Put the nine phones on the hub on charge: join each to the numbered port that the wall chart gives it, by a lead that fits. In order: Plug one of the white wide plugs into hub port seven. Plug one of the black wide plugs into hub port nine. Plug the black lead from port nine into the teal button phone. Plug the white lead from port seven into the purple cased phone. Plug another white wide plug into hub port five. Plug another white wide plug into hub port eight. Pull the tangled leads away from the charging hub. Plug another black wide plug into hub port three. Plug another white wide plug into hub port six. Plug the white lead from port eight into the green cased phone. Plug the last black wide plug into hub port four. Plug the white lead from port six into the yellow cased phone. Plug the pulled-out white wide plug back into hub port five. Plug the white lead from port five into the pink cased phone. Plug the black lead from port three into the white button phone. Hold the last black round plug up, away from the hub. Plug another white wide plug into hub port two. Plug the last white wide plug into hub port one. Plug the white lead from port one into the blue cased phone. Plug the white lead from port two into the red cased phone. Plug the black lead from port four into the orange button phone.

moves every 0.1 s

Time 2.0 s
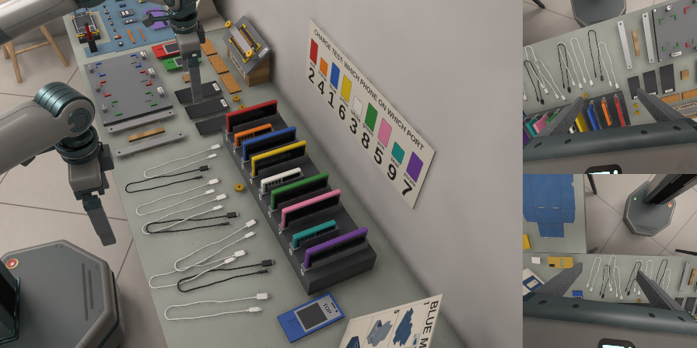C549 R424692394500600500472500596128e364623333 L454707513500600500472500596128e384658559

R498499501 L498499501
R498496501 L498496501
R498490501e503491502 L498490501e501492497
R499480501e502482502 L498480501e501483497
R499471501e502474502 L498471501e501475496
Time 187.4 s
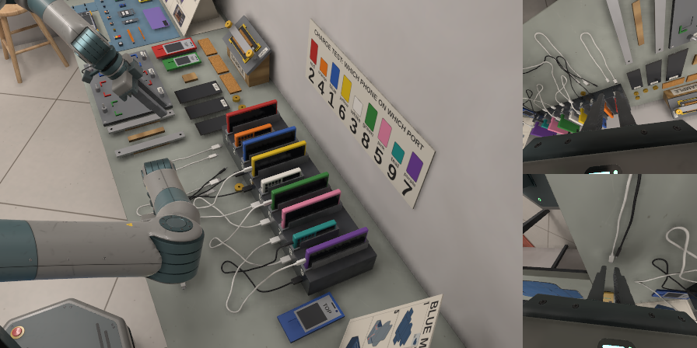C549 R450771402516578440597500526018e459680366 L431730513553585508486500599026e331657561

R501518493484501495500e485508543
R500517495489501497500
R499514497
R498509502
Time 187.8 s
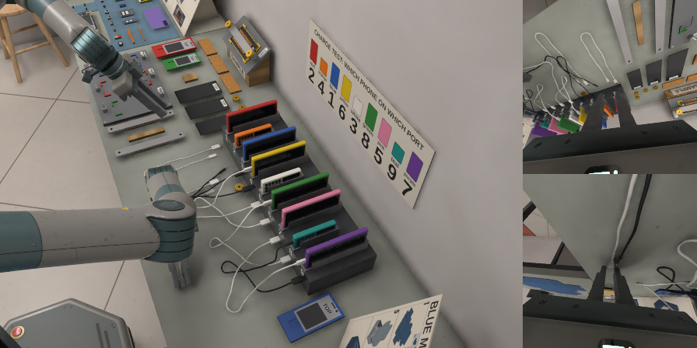C549 R450777400517569430597500525018e455683378 L431730513553585508486500599026e331657561

R497504507
R497502509
R497502507
R498501504500500499500
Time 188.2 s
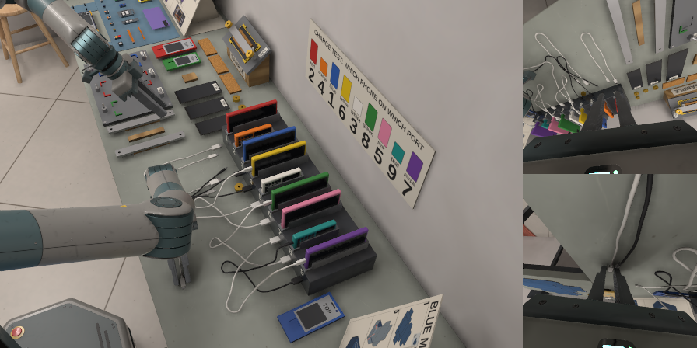C549 R449778403518569430597500525018e454685380 L431730513553585508486500599026e331657561

hold
R499501500
hold
R499501500501500501482
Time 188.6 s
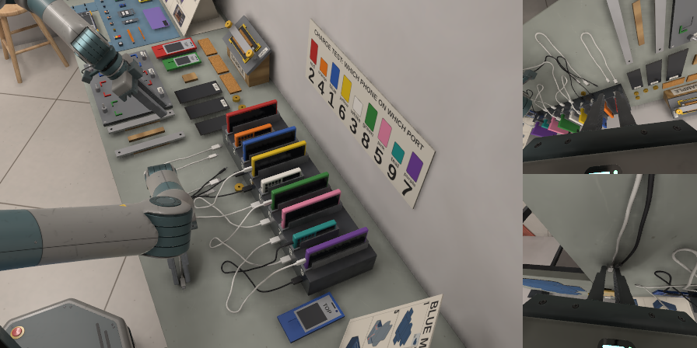C549 R449778403518569430597500525018e453685381 L431730513553585508486500599026e331657561

hold
R500501499501500500500
hold
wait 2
R500493499e503490504
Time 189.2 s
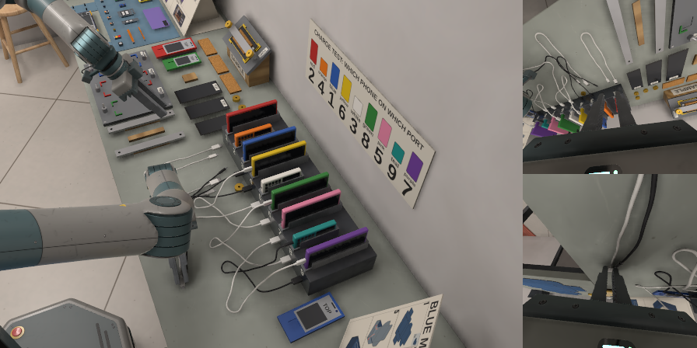C549 R449778403518569430597500525011e453685381 L431730513553585508486500599026e331657561

R501485500501499501500e507478504
R502474500504497503500e513469497
R502468500508495506500e518464483
R503467500513494509500
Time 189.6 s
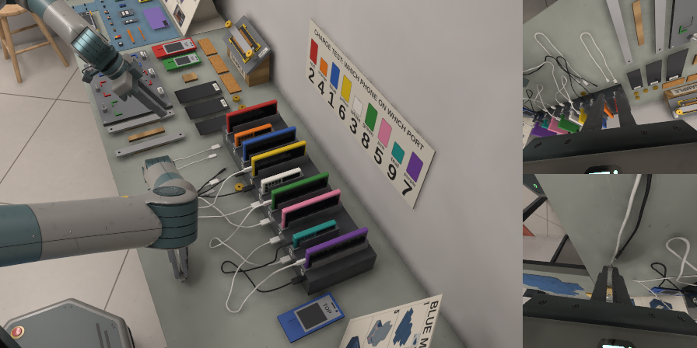C549 R450770404518574435596502529011e457676380 L431730513553585508486500599026e331657561

R504468500516493511500
R505471501518492512500
R506474502520492512500
R508475503522492512500
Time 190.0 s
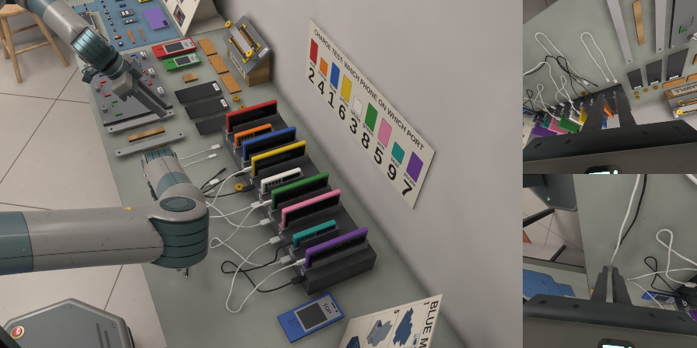C549 R452761405513588453592507538011e464665365 L431730513553585508486500599026e331657561

R510476504525491512500e510485432
R513476505528490512500e506489422
R515478505531489511500
R518479507534488508500
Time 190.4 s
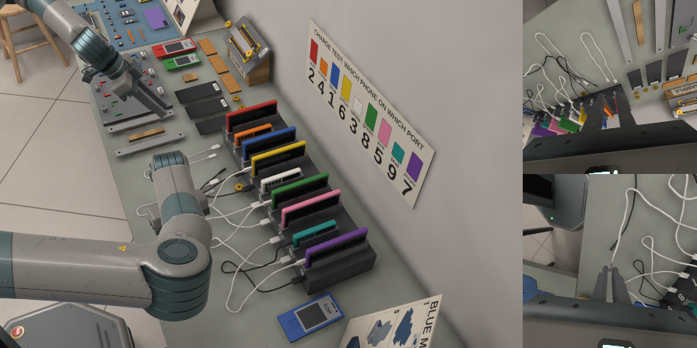C549 R456753407504599484586505551011e466660341 L431730513553585508486500599026e331657561

R520481508536488506500
R523484510538487502500
R525486511538486498500
R527488512538485493500
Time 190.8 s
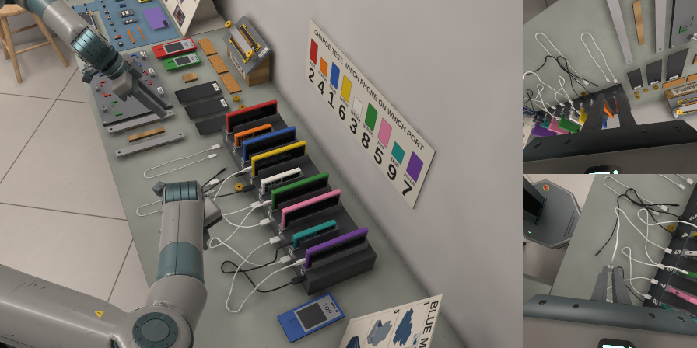C549 R464748410501596526577483561011e461661313 L431730513553585508486500599026e331657561

R528489512537486489500
R529490512536487484500
R529491513535488481500e473519455
R530494513534490477500e476522467
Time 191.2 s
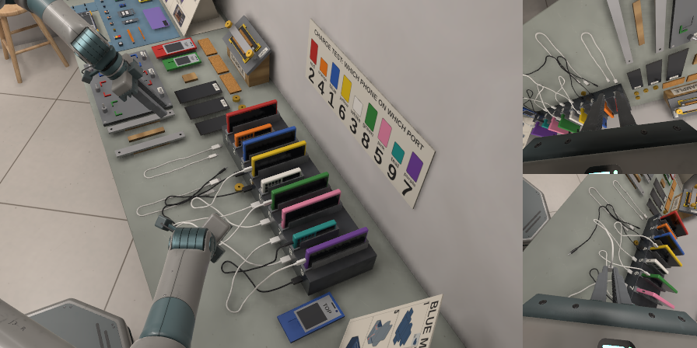C549 R474745415509577563561446558011e452667294 L431730513553585508486500599026e331657561

R530495514533492475500e478528476
R528498513530495475500
R526499513527497475500
R523501512524499477500
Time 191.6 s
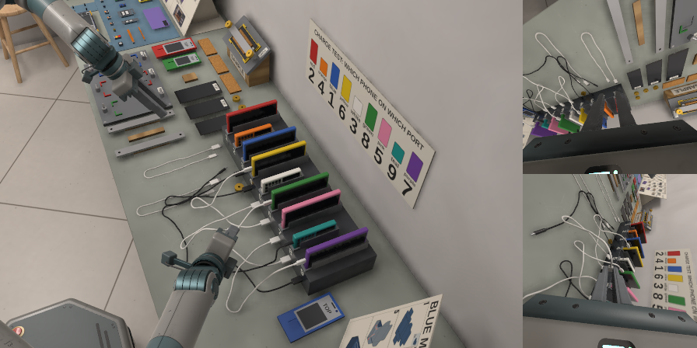C549 R484744420522548585538416538011e445677287 L431730513553585508486500599026e331657561

R521503511522501478500
R520505509520502480500
R520506508519504481500
R521508509518504482500
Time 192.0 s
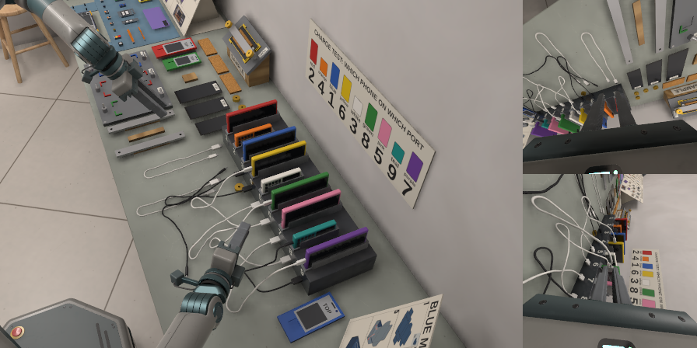C549 R491745423531521592517403517011e436697289 L431730513553585508486500599026e331657561

R521510510517505483500e480551529
R523516511514504486500e492539535
R524520512511504489500e503525539
R526518512e512513537
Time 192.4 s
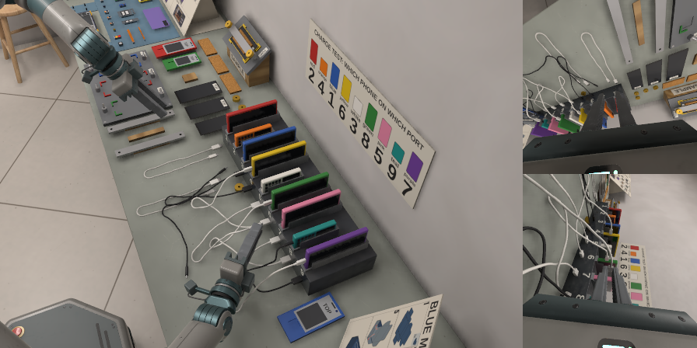C549 R499750426537501593501400501011e432710298 L431730513553585508486500599026e331657561

R526512512
R522506509
R516502507
R509500504500500500500
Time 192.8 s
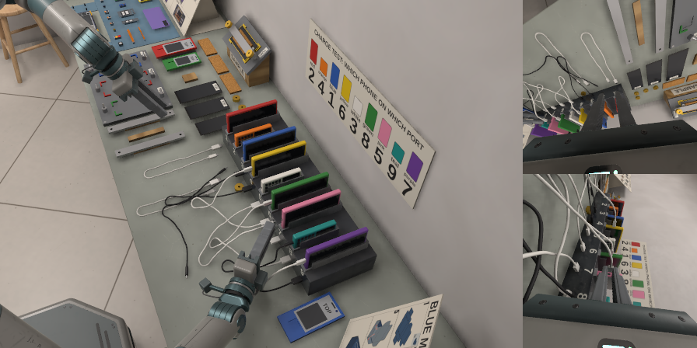C549 R506752429538500593500400500011e436711307 L431730513552585508486500599026e331657561

hold
hold
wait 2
R502498500
R505498501
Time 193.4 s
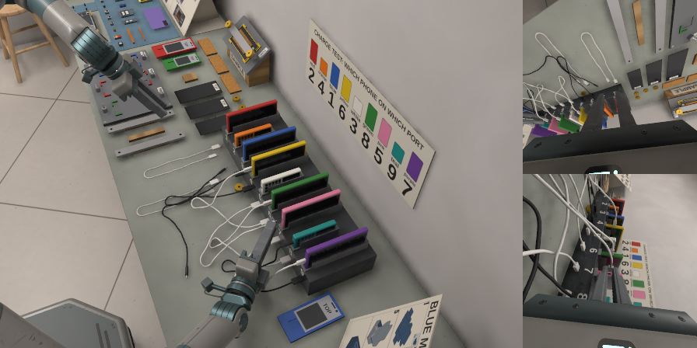C549 R507753430538499593500400499011e437711308 L431730513553585508486500599026e331657561

R506498502
R506499502
R505499502499501500500
R504499501
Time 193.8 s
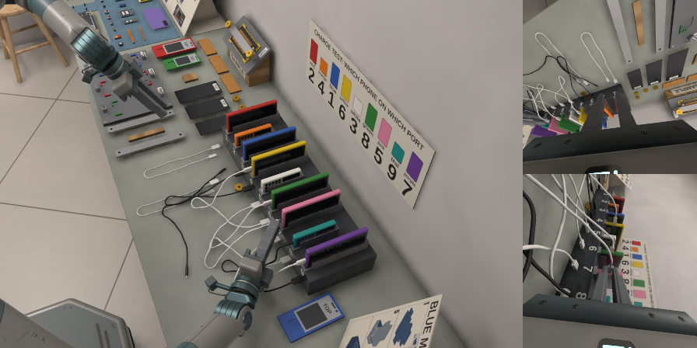C549 R509753431538500593500400500011e438710310 L431730513553585508486500599026e331657561

R504499501
R504498501500500500500
R505498502
R507498502
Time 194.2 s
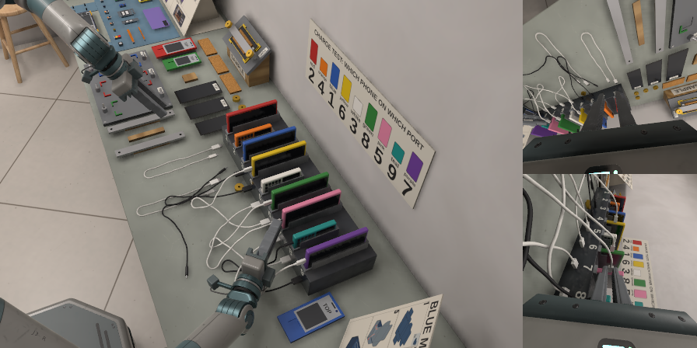C549 R510752431538500593500400500011e439710311 L431730513553585508486500599026e331657561

R508498503
R510498503
R509498503
hold
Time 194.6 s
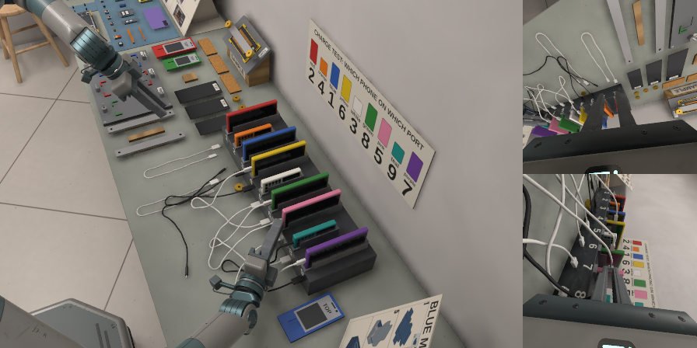C549 R512752432537500593500400500011e440709312 L431729513553585508486500599026e331657561

hold
hold
hold
R502498500
R499498500500502500511
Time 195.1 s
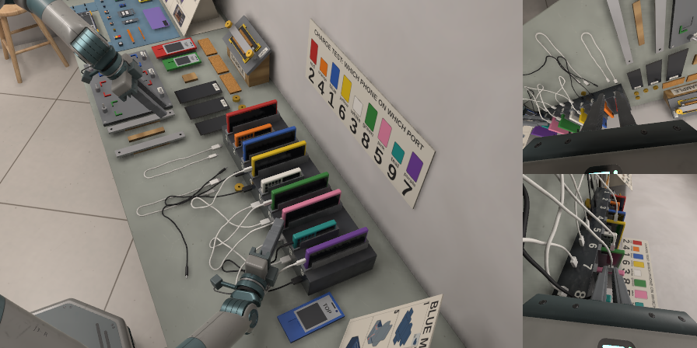C549 R512752432537500593500400500011e440709312 L431730513553585508486500599026e331657561

hold
hold
R497499499
R497498497
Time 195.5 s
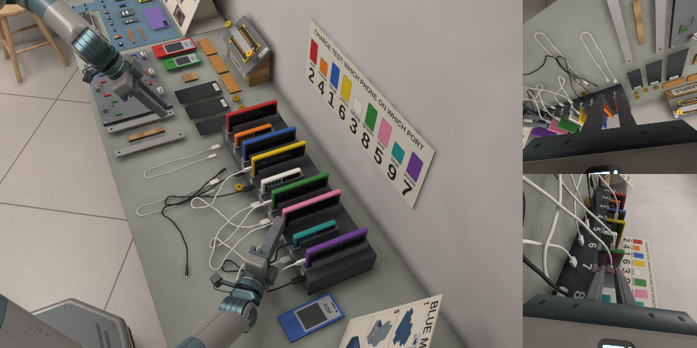C549 R512752432538500592500400500022e440710312 L432730513552585508486500599026e331657561

R494498489
R491498480
R487495468
R483490461500500501496
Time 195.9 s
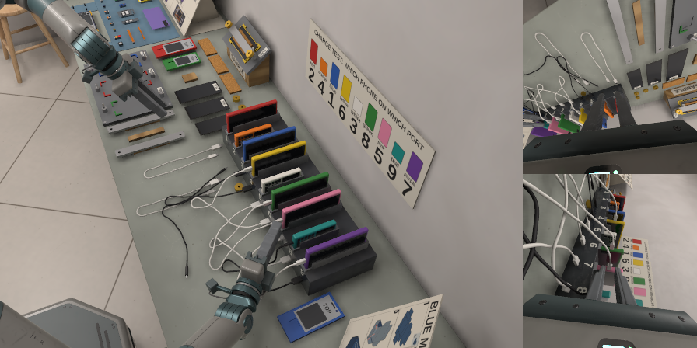C549 R510752427539501592500400500022e438709306 L431730513553585508486500599026e331657561

R477484462499500504500
R472481469497500508500
R471482479494501514500
R472487487491501518500
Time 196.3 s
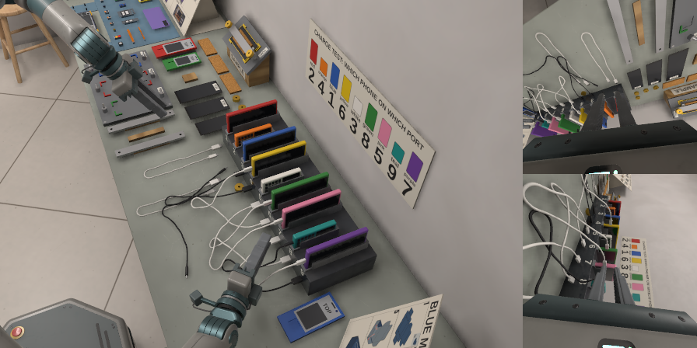C549 R502747416539507592508400504018e433703291 L431730513553585508486500599026e331657561

R473491493489502520500
R473494495488501522500
R472494496488501523500
R472494496487501524500
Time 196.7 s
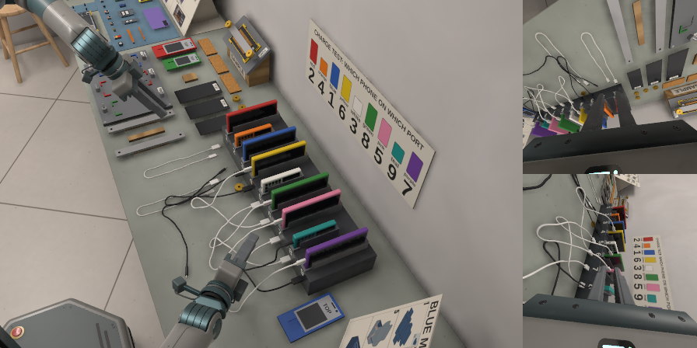C549 R494745414537528589533407516018e431697283 L431730513553585508486500599026e331657561

R468495496485502527500
R466494496483503529500
R463495496480504531500e519476505
R463495496478505532500
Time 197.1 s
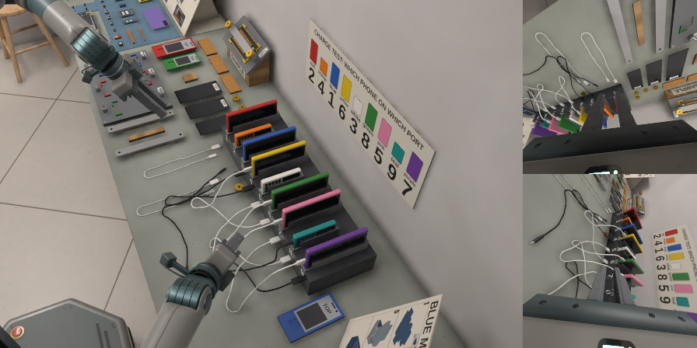C549 R483743413527554580561426529018e433691281 L431730513553585508486500599026e331657561

R463496496476507532500
R462497496475509531500
R463499496473512528500
R465502497471514525500
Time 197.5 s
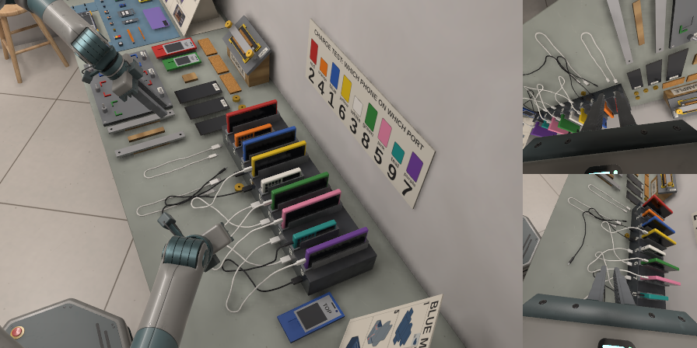C549 R471743411510579560585462537018e442686289 L431730513552585508486500599026e331657561

R467505497471515520500
R471507497471515516500
R474509497472514511500
R477512498474514507500
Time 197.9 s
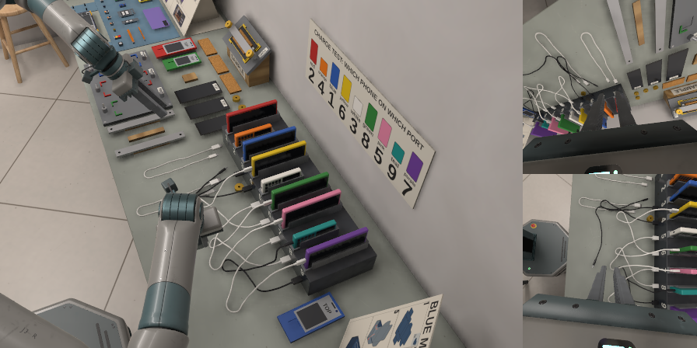C549 R461745410499595531595491529018e451685305 L431730513552585508486500599026e331657561

R479515498475513503500
R481519498477513501500
R482525498478512499500
R484531498480511498500
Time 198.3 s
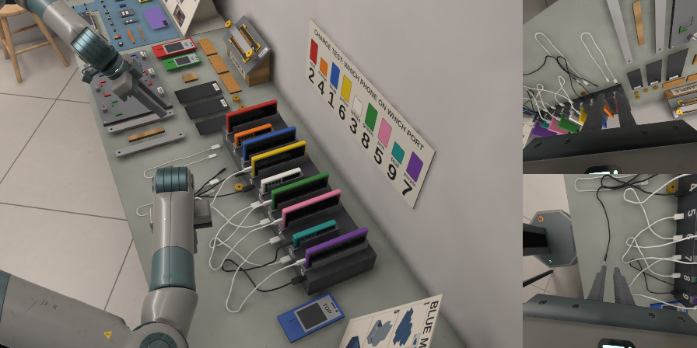C549 R455751410499600504599500515018e456688322 L431730513552585508486500599026e331657561

R487534498484509497500
R490533498489506498500
R494528499494503498500
R497523498497502499500
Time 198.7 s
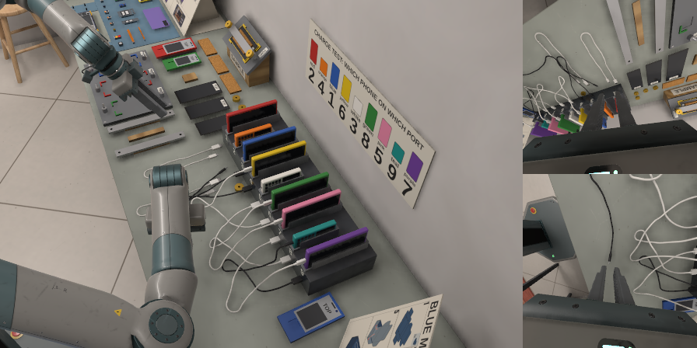C549 R452762410501599489600500506018e455693332 L431730513553585508486500599026e331657561

R498514499
hold
hold
hold
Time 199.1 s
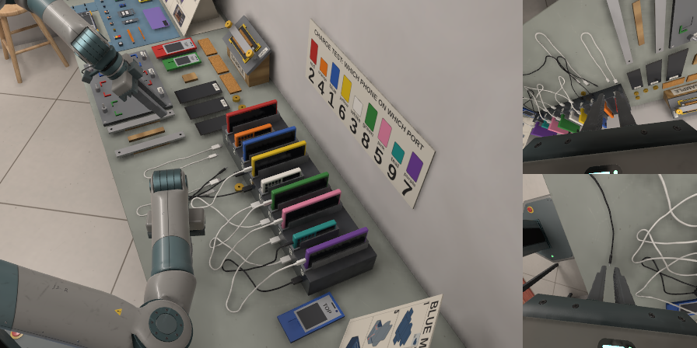C549 R451766410501599488600499505018e455695333 L431730513553585508486500599026e331657561

hold
R499503500492500500500e504497521
R499506502485500499500e507492541
R499509504479500499500e508487558
R499510504477500499500e506485564
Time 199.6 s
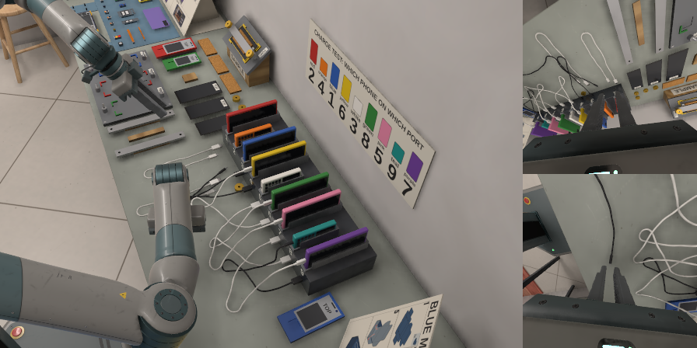C549 R451768410501597475600500506018e456693343 L431730513553585508486500599026e331657561

R499513504476500499500e502486566
R499515503477500498500e497490566
R499517502481500498500e495490559
R500518501485500499500e493493549
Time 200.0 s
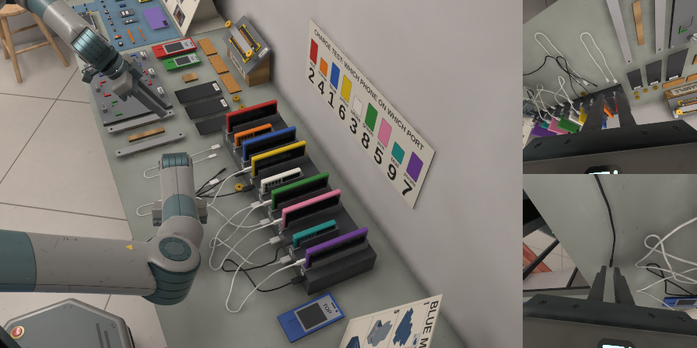C549 R451773412502587451600500505018e456689364 L431730513553585508486500599026e331657561

R500516500491500499500e494494535
R500513500495500500500e495497522
Re498498511
R500503499
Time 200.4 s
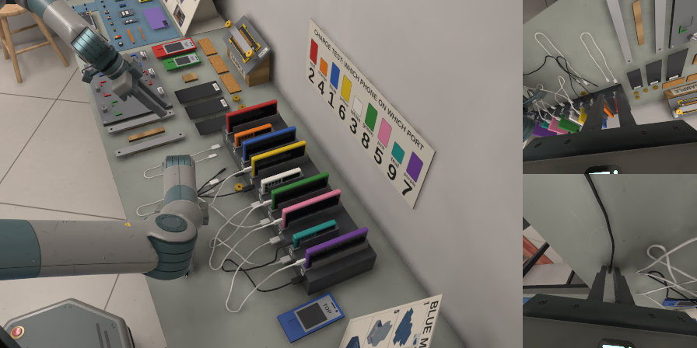C549 R451778412502582443600501505018e455688373 L431730513553585508486500599026e331657561

hold
hold
R500500499500500500482
hold
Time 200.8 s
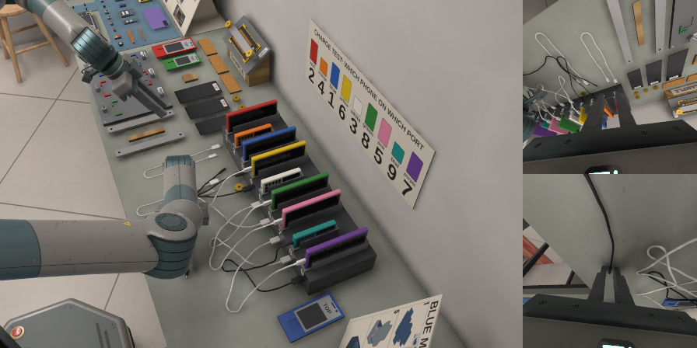C549 R451778412503582443600501505007e455687373 L431730513553585508486500599026e331657561

hold
hold
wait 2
R499493499502499500500e504490499
R499484499504498500500e510477497
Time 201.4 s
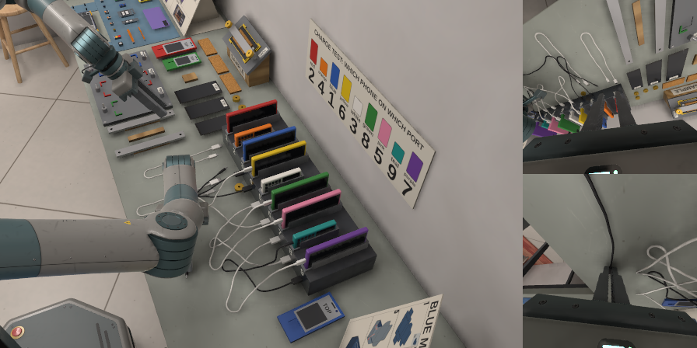C549 R451777412503583444600500506007e455687373 L431730513553585508486500599026e331657561

R500471499506495500500e514469491
R500462500508493501500e516467484
R501452501510490502500
R502446503512488502500
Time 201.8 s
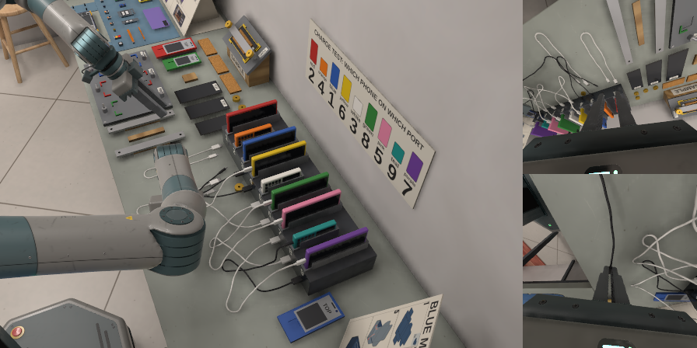C549 R452765413507588453599500515007e461676368 L431730513553585508486500599026e331657561

R505443505512485503500
R507445509513482504500
R509451512512479505500
R512458516512476505500
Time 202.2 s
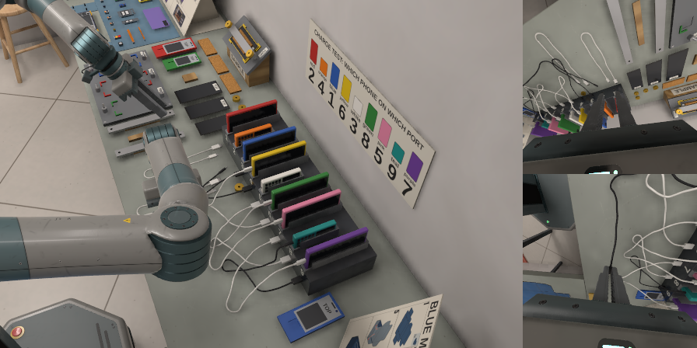C549 R454747416512594468593500536007e465663359 L431730513553585508486500599026e331657561

R515468520512472506500
R519476524511469506500
R521485528510466507500
R524490531508463506500
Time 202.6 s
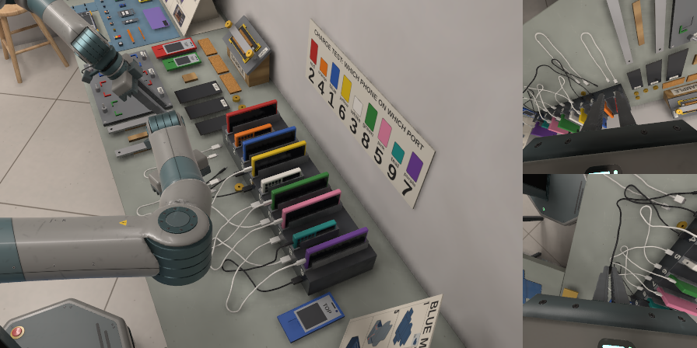C549 R460740425513598484575501566007e467657353 L431730513553585508486500599026e331657561

R525495534506461505500
R525497535503459502500
R524499535501459499500
R523499534499459495500
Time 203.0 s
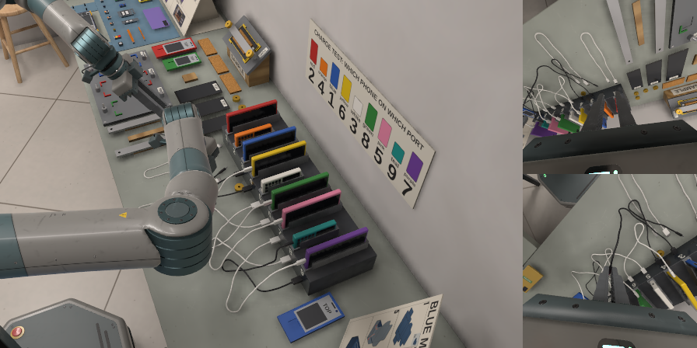C549 R469739437515599494537500593007e466655357 L431730513553585508486500599026e331657561

R521500532499461491500
R520501530499464489500
R518502526500467487500
R516503524501470487500
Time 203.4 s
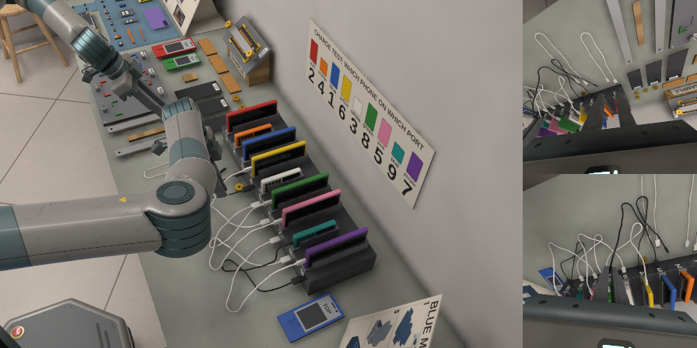C549 R476740447528596501497500600007e466654363 L431730513553585508486500599026e331657561

R514505521502473487500
R514508520503476487500
R514513518504478487500
R514519517505480486500
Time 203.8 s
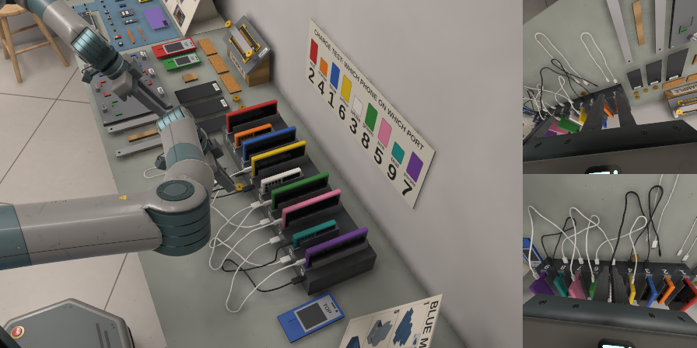C549 R481744454540591513470499595007e465654365 L431730513553585508486500599026e331657561

R515527514505486486500
R517531512505492487500
R520528510504497490500
R522520509503499493500
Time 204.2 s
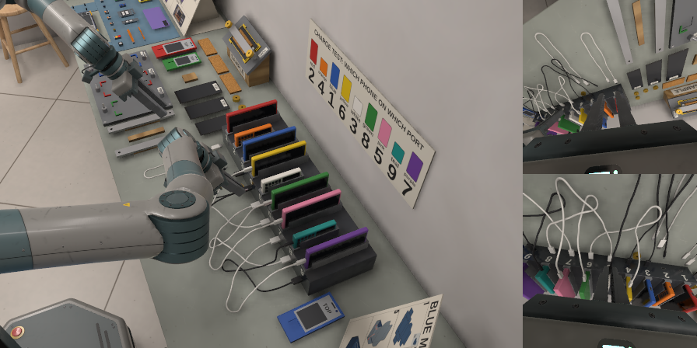C549 R487753458550584522460500592007e464662366 L431730513553585508486500599026e331657561

R520511508
R516504506
R510501503501500499500
hold
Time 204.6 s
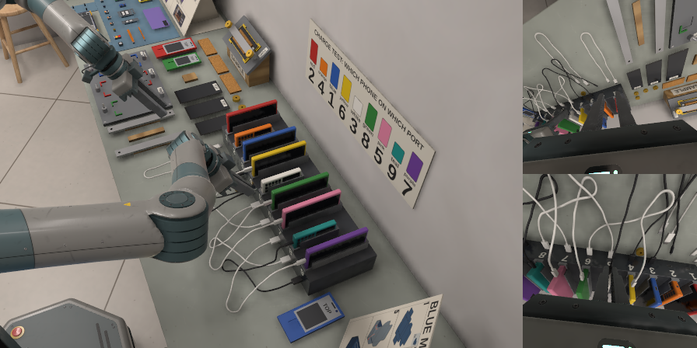C549 R492755460552582523460500592007e463665367 L431730513553585508486500599026e331657561

hold
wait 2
R501499499
R503499500
R505499501
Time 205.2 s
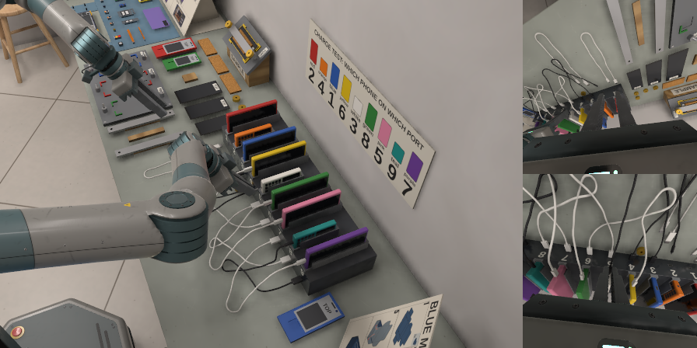C549 R493755461552582523460500592007e463665367 L431730513553585508486500599026e331657561

R505499502
R505499502
R504499501
R504499501
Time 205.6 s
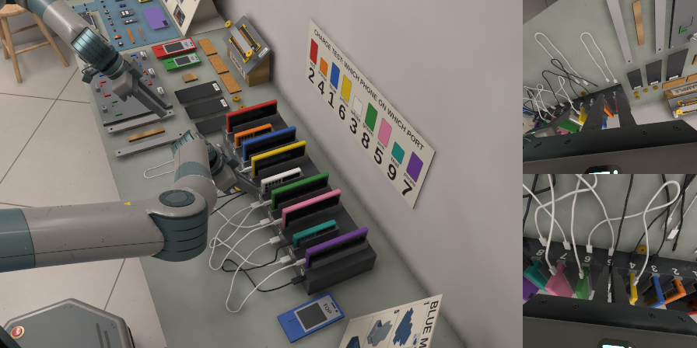C549 R495756461552582523460500592007e463665368 L431730513553585508486500599026e331657561

R504499501
R506498501
R508498502
R510498503
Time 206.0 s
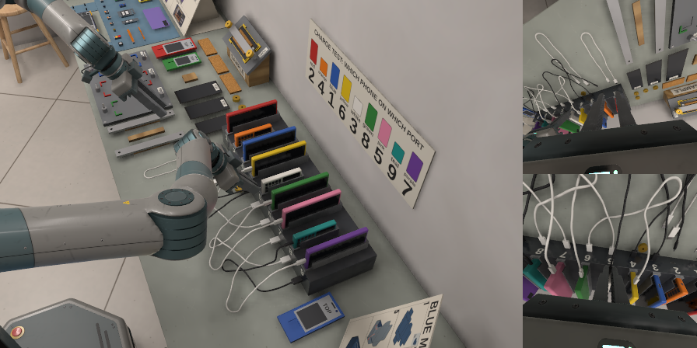C549 R496755462552583523460500592007e463665369 L431730513553585508486500599026e331657561

R511497504
R510497503
hold
hold
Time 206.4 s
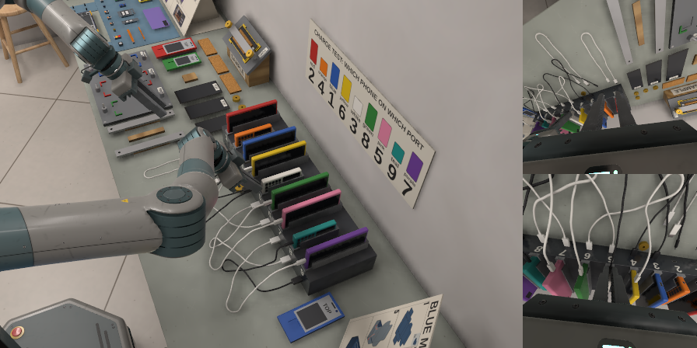C549 R497755463551583522460500592007e463664370 L431730513553585508486500599026e331657561

R506498501
hold
hold
hold
R502498499 L497499507
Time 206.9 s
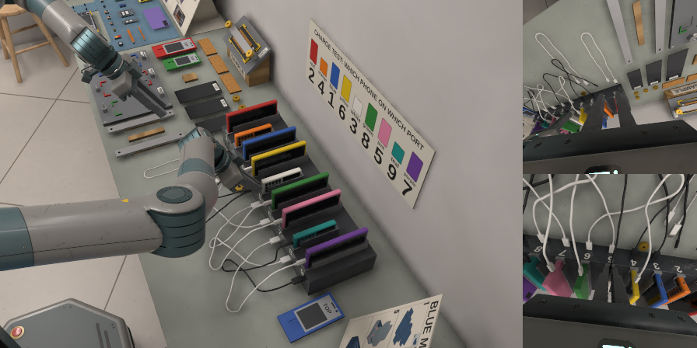C549 R497755463551583522460500592007e463664370 L431730513553585508486500599026e331657561

R499499498501500498511 L493499515
R498499498 L488499526
R496498497 L484499532
R492491495 L481498537
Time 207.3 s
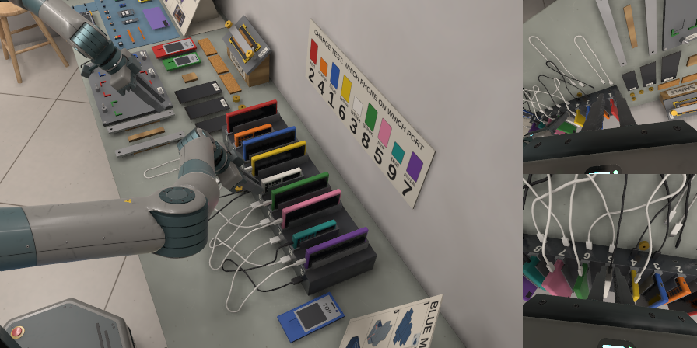C549 R497756463552583522460500592018e463665370 L429730520552585507486500599026e324656562

R488482493 L480498540
R482471491e505479492 L482498538
R476464492 L484499535e471491501
R470464505500496501500 L487499529
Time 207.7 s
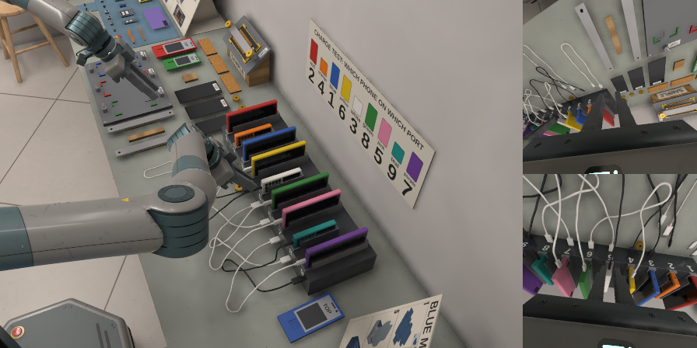C549 R492748461552582523460500592018e464659367 L423730533553585507486500599026e312654563

R464469521499491502500 L489499524
R461477540498486503500 L492499515
R461486552498483503500
R462496559498482504500
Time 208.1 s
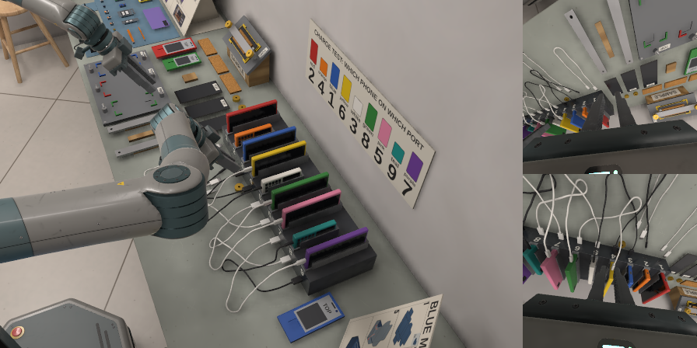C549 R480740471547584528448500586018e463653374 L420730540553585507486500599026e306652563

R464506559498482503500
R468521552498484503500
R473535543499486502500
R481544530499490502500
